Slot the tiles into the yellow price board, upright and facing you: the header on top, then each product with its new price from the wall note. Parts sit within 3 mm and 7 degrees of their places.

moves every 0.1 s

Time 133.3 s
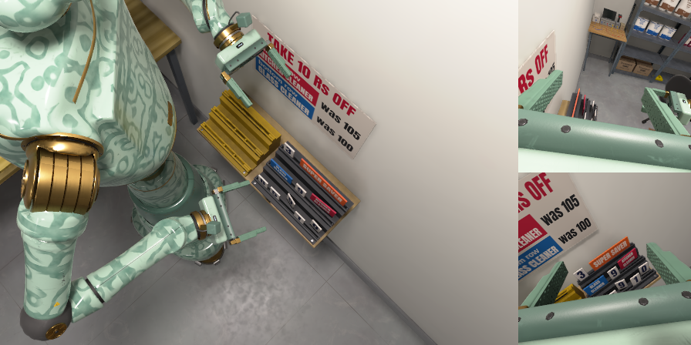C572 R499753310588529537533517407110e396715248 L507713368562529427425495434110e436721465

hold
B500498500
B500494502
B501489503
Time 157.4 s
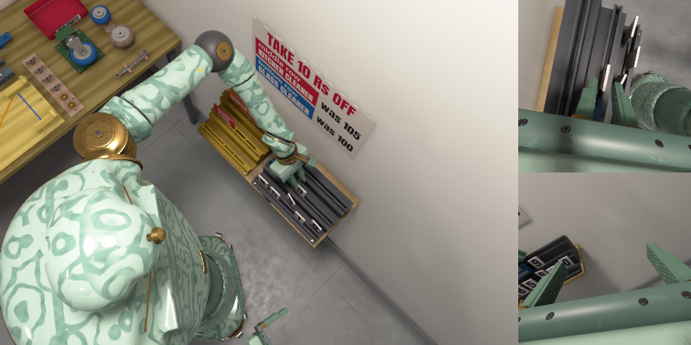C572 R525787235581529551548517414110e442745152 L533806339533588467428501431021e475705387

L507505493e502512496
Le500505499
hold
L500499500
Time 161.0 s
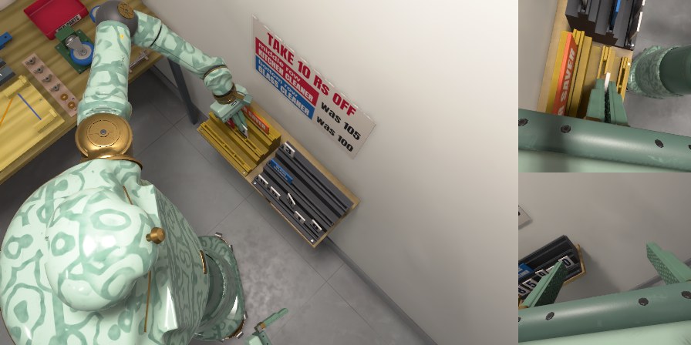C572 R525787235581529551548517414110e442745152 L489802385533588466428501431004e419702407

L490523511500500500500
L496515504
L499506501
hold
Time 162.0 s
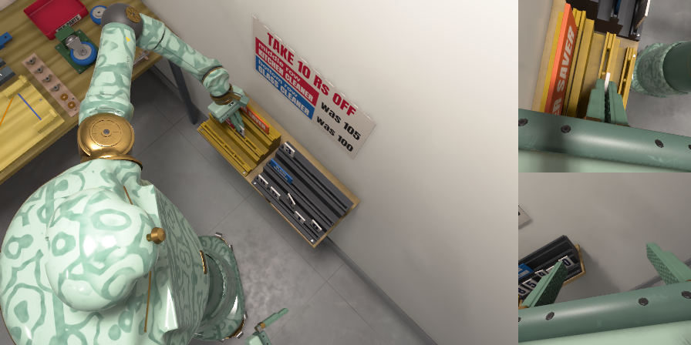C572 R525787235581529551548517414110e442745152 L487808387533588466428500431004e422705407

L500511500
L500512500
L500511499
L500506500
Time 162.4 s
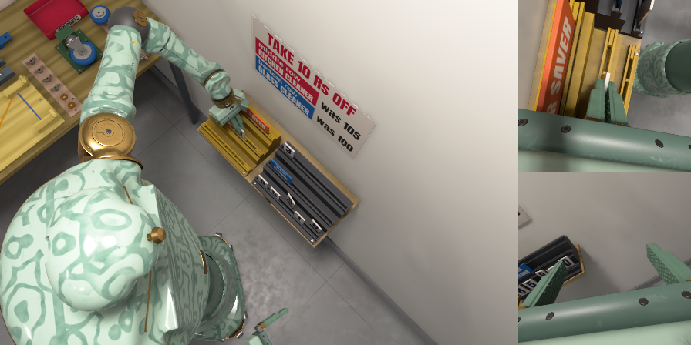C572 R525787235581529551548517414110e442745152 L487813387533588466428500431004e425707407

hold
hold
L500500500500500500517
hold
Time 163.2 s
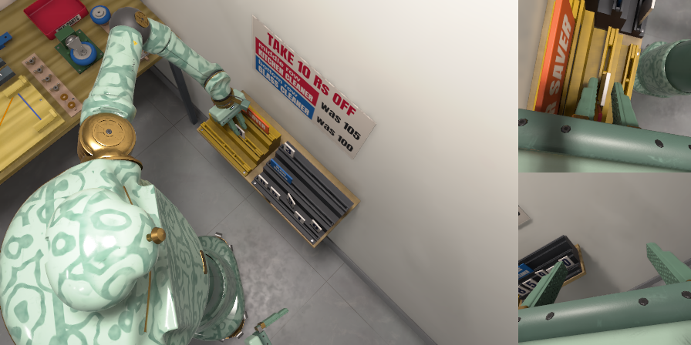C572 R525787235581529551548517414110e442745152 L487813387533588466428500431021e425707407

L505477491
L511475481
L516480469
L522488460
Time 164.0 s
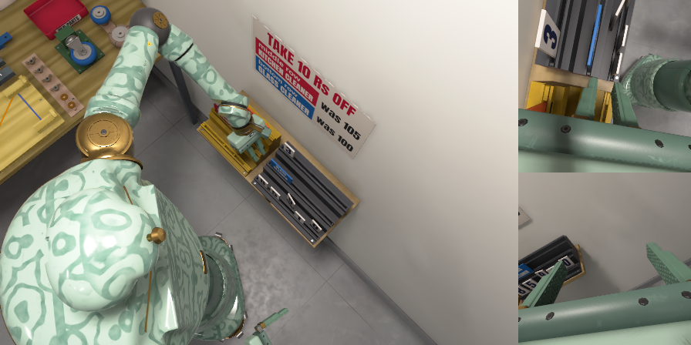C572 R525787235581529551548517414110e442745152 L503804359532589466427500431021e439707405

L526510453
L524515458500500500500
L519520465
L512524477e523520483
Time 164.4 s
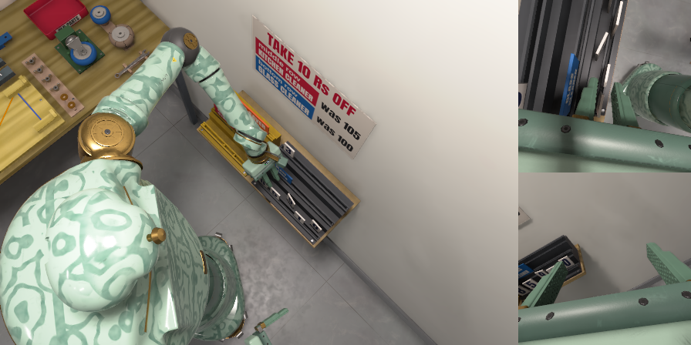C572 R525787235581529551548517414110e442745152 L512809342532589466427500432021e455717398

L506524488
L502515496
hold
hold
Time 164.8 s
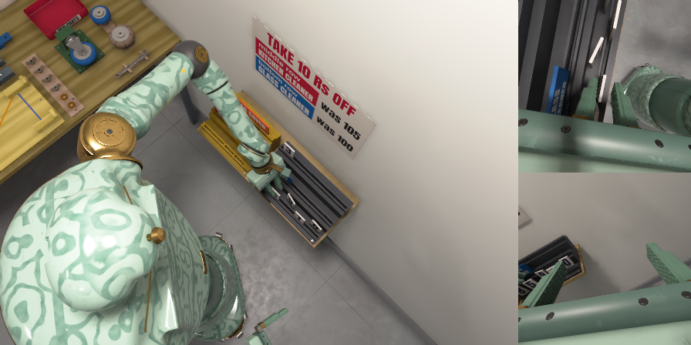C572 R525787235581529551548517414110e442745152 L515817337532589466427500431021e459722394

hold
hold
hold
L500508501501499501500
L500516501
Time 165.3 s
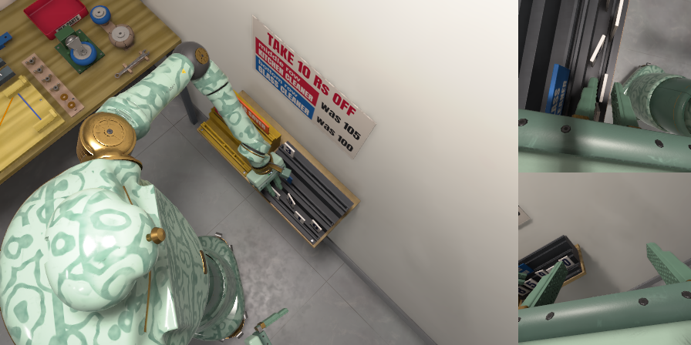C572 R525787235581529551548517414110e442745152 L515820337531589467428500431021e459722394

L500517501
L500513500
L500508500
hold
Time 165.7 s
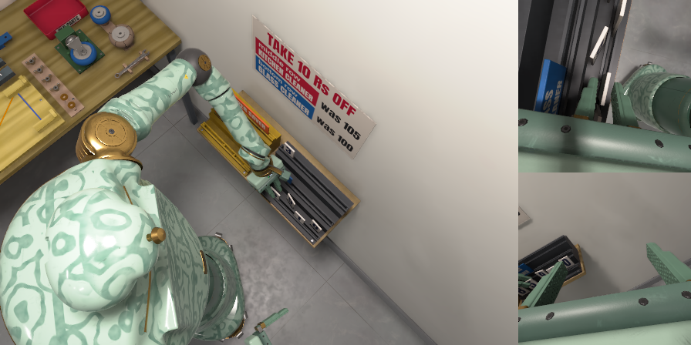C572 R525787235581529551548517414110e442745152 L515825337531589467428500431021e460726392

hold
L500499500500500500479
hold
hold
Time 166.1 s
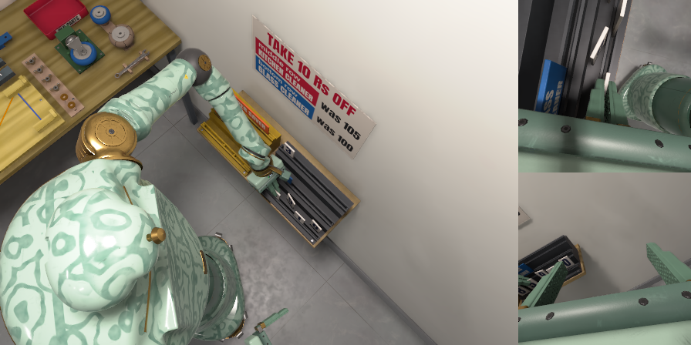C572 R525787235581529551548517414110e442745152 L515825337531589467428500431004e460726392

hold
L500499500
L500492500
L500483500
L500473500
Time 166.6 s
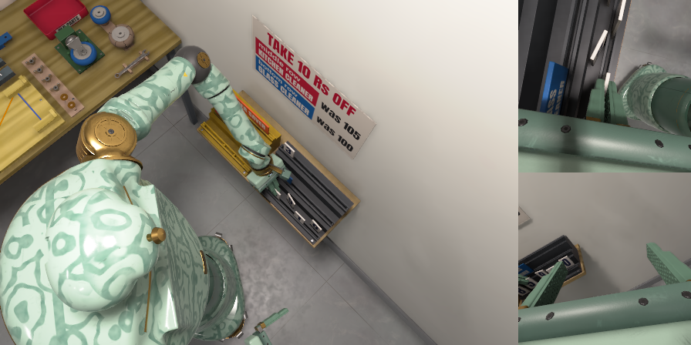C572 R525787235581529551548517414110e442745152 L515821337531589467428500431004e459724393

L500465501
L498462503e493475513
L496464507e491474513
L492470517
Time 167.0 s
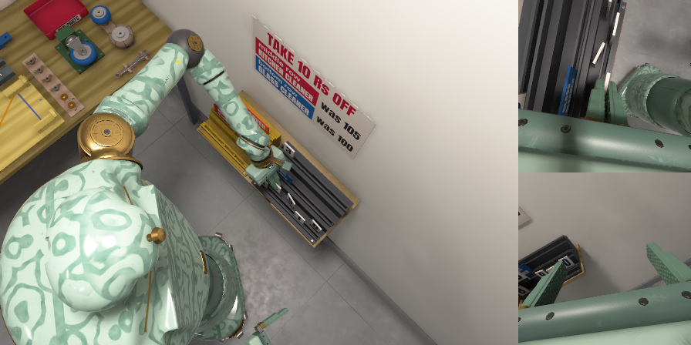C572 R525787235581529551548517414110e442745152 L514806339532589468428500431004e456714398

L487478527
L481489537
L478498545
L477504548
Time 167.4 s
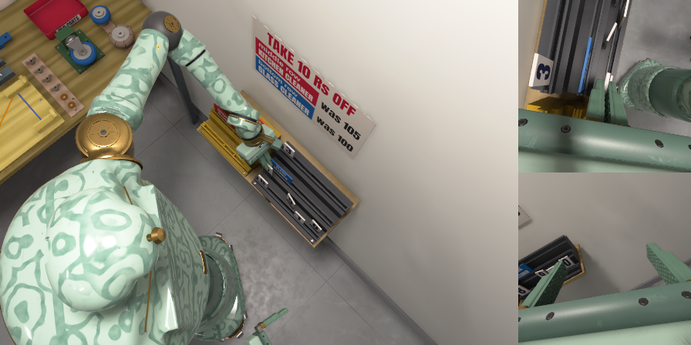C572 R525787235581529551548517414110e442745152 L507800354532589467428500431004e442707404

L477508547
L479510544
L482511539
L487511529
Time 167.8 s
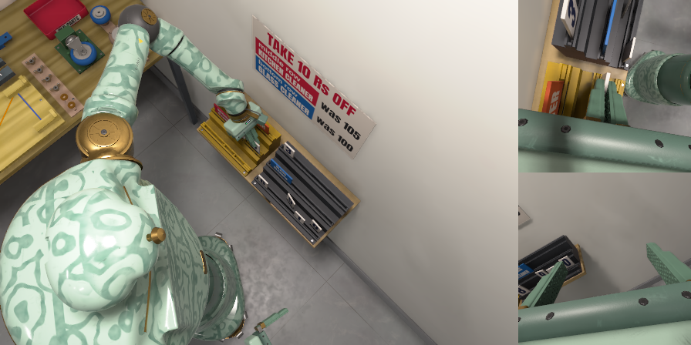C572 R525787235581529551548517414110e442745152 L498804373532589467428500431004e431706407

L491511519
L496507509
hold
hold
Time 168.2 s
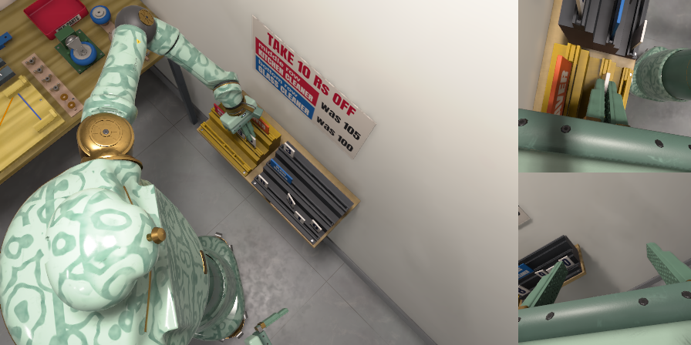C572 R525787235581529551548517414110e442745152 L496807378532589468428500431004e429706407

hold
hold
L499502499
L499505498500501500500
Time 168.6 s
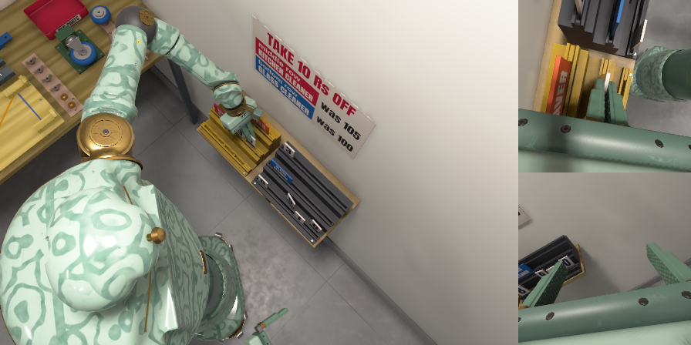C572 R525787235581529551548517414110e442745152 L496808378532589468428500431004e429706407

L499509499
L500511500e508502499
L500512500
L500511500
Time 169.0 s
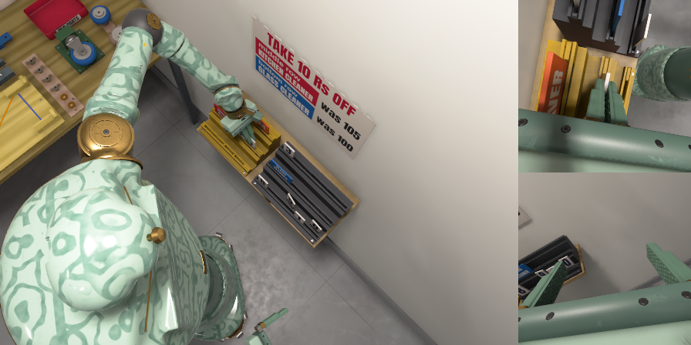C572 R525787235581529551548517414110e442746152 L496813378531589468427501431004e433708406

L499506500
hold
hold
L500500499
hold
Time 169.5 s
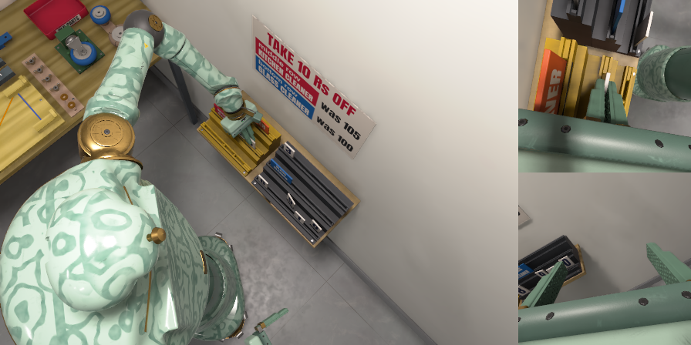C572 R525787235581529551548517414110e442745152 L496814378532589468428501431004e433709406

L500500500500500500517
hold
hold
hold
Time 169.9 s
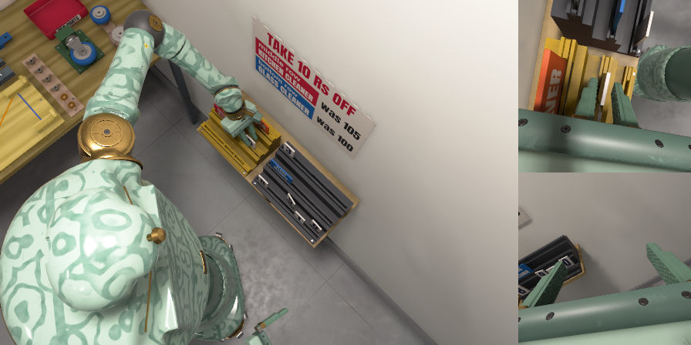C572 R525787235581529551548517414110e442746152 L496814378532589468428501431021e433709406

L500499499
L504492495499500499500
L510485489497500497500
L519484479493500494500
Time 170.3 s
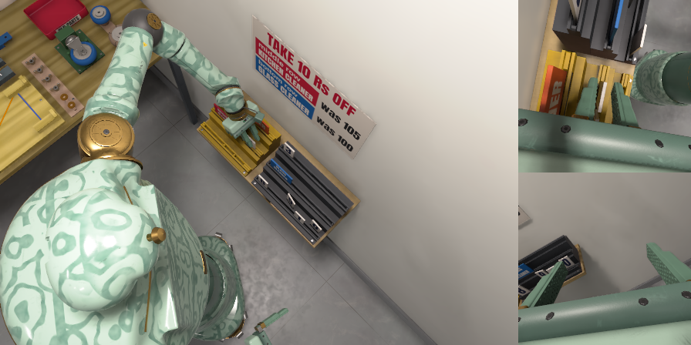C572 R525787235581529551548517414110e442745152 L499810375534587465428501431021e433708406

L527486470490500491500
L532489465488500489500
L533491463488501488500
L531493466488500488500
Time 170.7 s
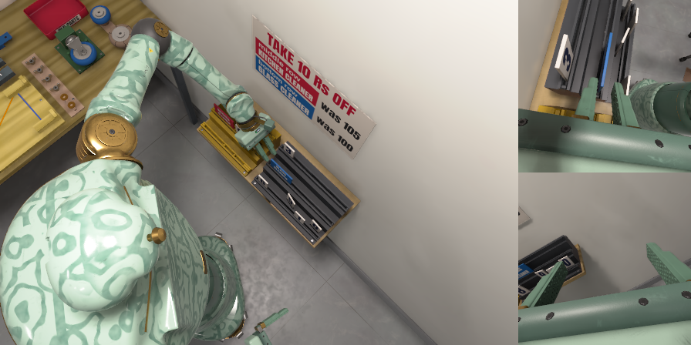C572 R525787235581529551548517414110e442745152 L511806362545576453427501432021e436714404

L527495470489500489500
L520500477493500492500
L513504485496500496500
L507504493
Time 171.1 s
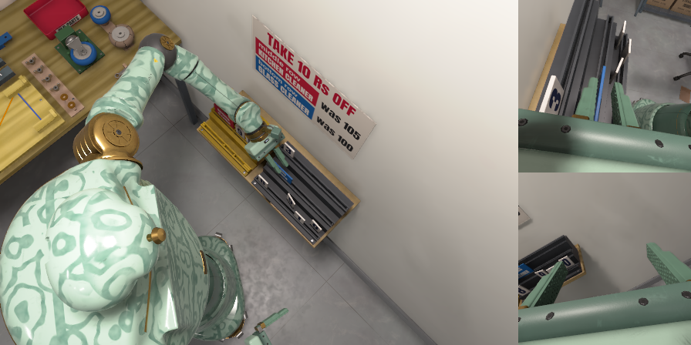C572 R525787235581529551548517414110e442745152 L520806351553564444427501432021e438724401

hold
L500500500
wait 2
L500503501500499500500
L501508502501498499500
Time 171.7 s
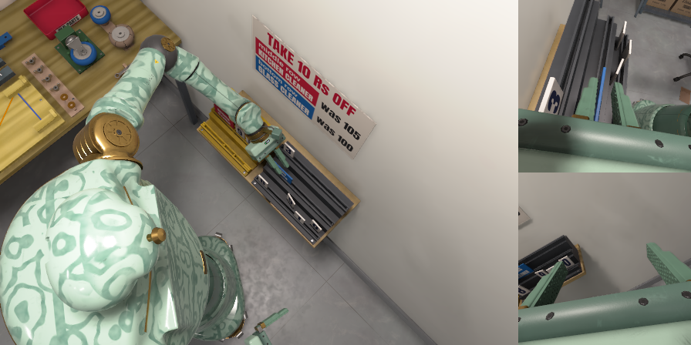C572 R525787235581529551548517414110e442745152 L520806351553564445427501431021e439725400

L501512502
L500514501500500500500
L500513500
L500510500
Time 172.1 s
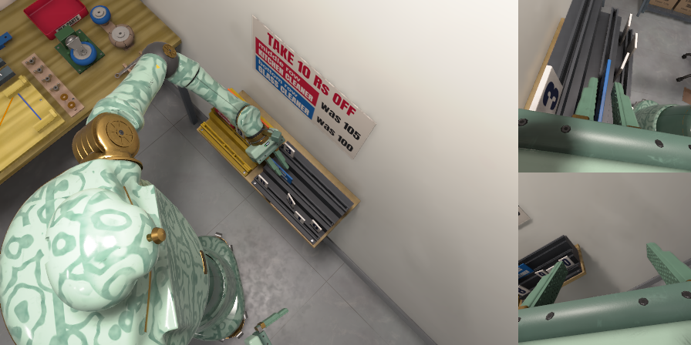C572 R525787235581529551548517414110e442745152 L521811352554564445428501431021e439730398

L499505500
hold
hold
L500500500500500500479
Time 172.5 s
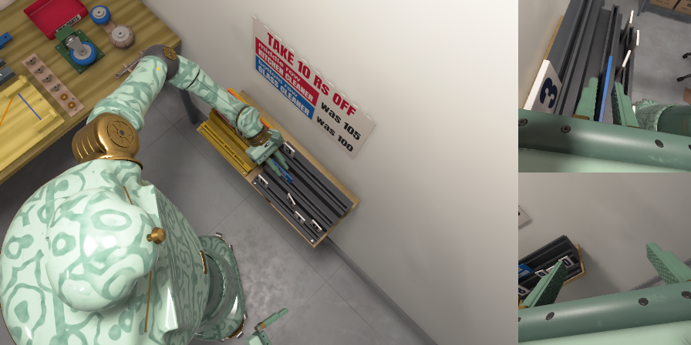C572 R525787235581529551548517414110e442745152 L521813352554564445428502430021e439731398

hold
hold
hold
L500498500
L500491500
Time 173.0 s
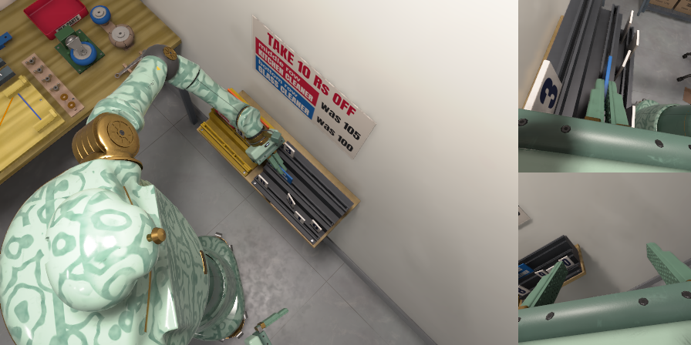C572 R525787235581529551548517414110e442746152 L521813352554564445428501431004e439731398

L500482500
L499472500
L497466501
L492466505
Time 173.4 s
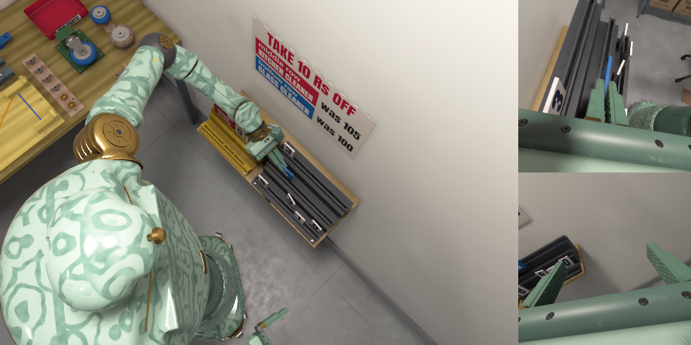C572 R525787235581529551548517414110e442746152 L520802352554564446428502430004e437722402

L485471510
L474480518
L464489524
L458498528
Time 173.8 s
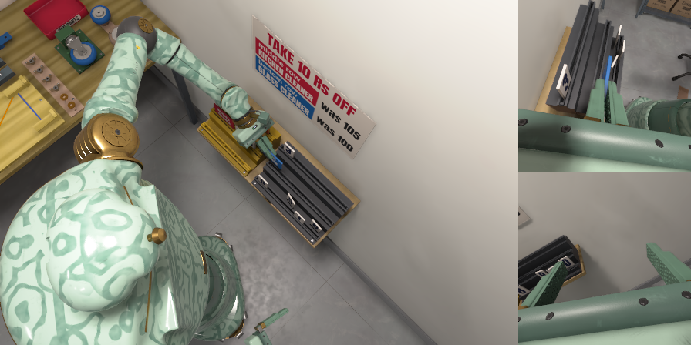C572 R525787235581529551548517414110e442746152 L510794359554564446428502430004e426713406

L456505530
L456509530
L457510530
L457511531
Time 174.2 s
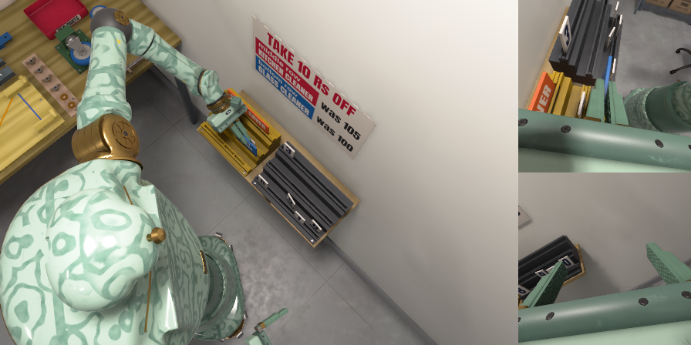C572 R525787235581529551548517414110e442745152 L490797372554564446428502430004e414707406

L456513531
L457517530500500500500
L460521528
L467527523
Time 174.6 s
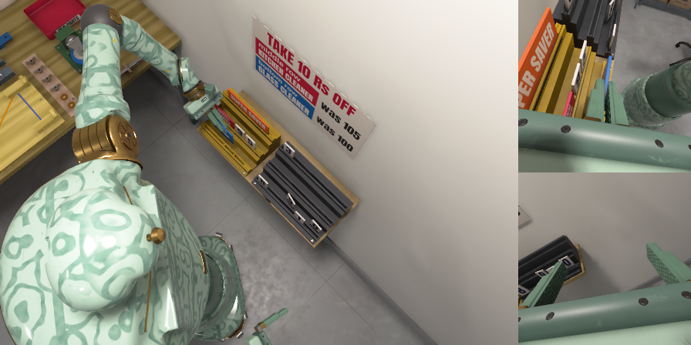C572 R525787235581529551548517414110e442745152 L472804386554564446428501430004e410705406

L474532517
L484532510
L492528505e510524496
L497517501
